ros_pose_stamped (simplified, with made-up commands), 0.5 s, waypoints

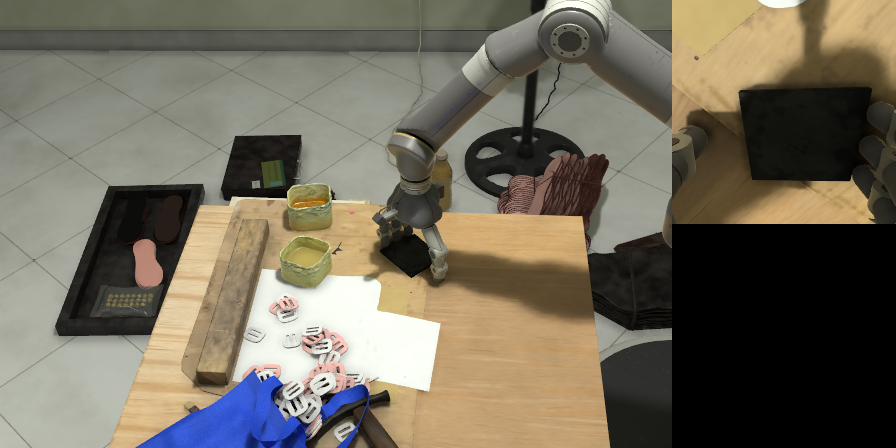R 487 -400 23, 0 0 -100, 15 -99 0, 128, tips 0 -76 176, 30 75 178, 0 75 178, -30 75 178. Camera 1095 836 1289, -25 -72 -65, -92 39 -7
pose: {position: {x: 0.4866, y: -0.3997, z: 0.0227}, orientation: {x: -0.997, y: -0.076, z: 0.001, w: 0.002}}
gripper: {position: 0.1280}
thumb: {thumb_x: 0.0000, thumb_y: -0.0763, thumb_z: 0.1760}
index: {index_x: 0.0303, index_y: 0.0751, index_z: 0.1781}
middle: {middle_x: 0.0000, middle_y: 0.0749, middle_z: 0.1782}
ring: {ring_x: -0.0303, ring_y: 0.0748, ring_z: 0.1782}

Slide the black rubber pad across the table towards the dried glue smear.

pose: {position: {x: 0.4678, y: -0.2971, z: 0.0233}, orientation: {x: -0.997, y: -0.071, z: 0.001, w: 0.005}}
thumb: {thumb_x: 0.0000, thumb_y: -0.0760, thumb_z: 0.1767}
index: {index_x: 0.0303, index_y: 0.0749, index_z: 0.1785}
middle: {middle_x: 0.0000, middle_y: 0.0749, middle_z: 0.1785}
ring: {ring_x: -0.0303, ring_y: 0.0749, ring_z: 0.1785}
